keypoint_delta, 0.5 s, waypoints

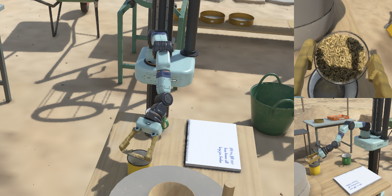R -13 827 1004, -43 45 -78, -88 0 48, 86. Camera 951, 2 52 85, 100 -3 0

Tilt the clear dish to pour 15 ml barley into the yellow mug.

R506514510488467490499467484
